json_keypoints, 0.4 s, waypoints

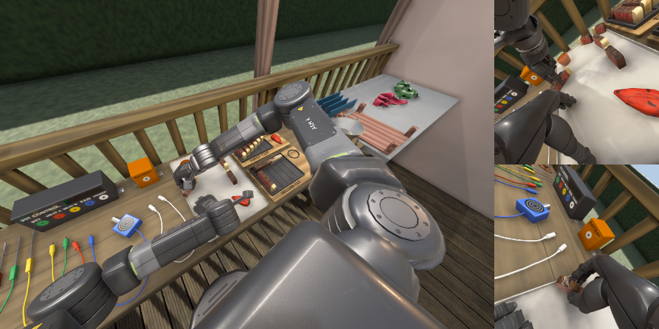R 504 -129 32, 0 0 -100, 82 57 0, 13, tips 15 32 124, 25 60 127, 6 60 126, -10 40 63, -21 39 57. L 345 -147 17, 3 0 -100, -100 1 -3, 96, tips 15 12 123, 21 -106 124, 4 -106 126, -13 -107 122, -28 -104 102. Base. Head -41 47. Camera 74 -53 612, 48 -45 -76, -65 -76 3
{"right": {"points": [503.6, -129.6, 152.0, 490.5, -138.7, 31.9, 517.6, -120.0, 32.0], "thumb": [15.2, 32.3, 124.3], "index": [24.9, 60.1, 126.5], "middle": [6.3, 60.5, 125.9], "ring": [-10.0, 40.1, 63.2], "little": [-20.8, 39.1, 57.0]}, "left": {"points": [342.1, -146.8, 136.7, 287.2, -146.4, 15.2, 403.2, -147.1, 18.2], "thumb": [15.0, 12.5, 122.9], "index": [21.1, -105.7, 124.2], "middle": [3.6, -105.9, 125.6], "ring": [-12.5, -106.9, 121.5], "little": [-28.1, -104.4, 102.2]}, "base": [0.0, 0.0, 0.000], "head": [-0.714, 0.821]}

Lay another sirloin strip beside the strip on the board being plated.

{"right": {"points": [505.2, -131.0, 156.8, 497.0, -137.2, 36.9, 513.3, -125.7, 36.8], "thumb": [16.1, 46.1, 120.0], "index": [23.0, 50.1, 123.5], "middle": [5.8, 52.5, 122.4], "ring": [-10.0, 40.2, 59.6], "little": [-20.9, 39.8, 53.4]}, "left": {"points": [345.1, -144.8, 131.0, 286.8, -144.9, 11.1, 402.8, -144.7, 10.9], "thumb": [15.1, 12.0, 123.1], "middle": [5.3, -107.5, 126.0]}, "base": [-0.1, 0.1, 0.000], "head": [-0.712, 0.821]}
